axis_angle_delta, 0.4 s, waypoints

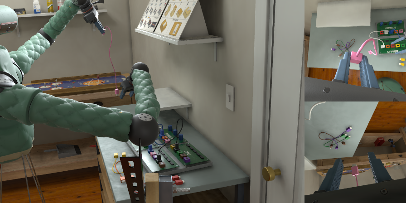R 653 165 277, -21 67 -71, -95 -30 -1, 49. L 588 347 608, 51 11 -85, -22 -94 -25, 19. Base. Camera 262 -1561 745, 28 92 -28, 95 -31 -5

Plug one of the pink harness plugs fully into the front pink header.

right position: 0.0 0.0 0.0
left position: 0.0 0.0 0.0; gripper: 0.0
base: 0.0 0.0 0.0
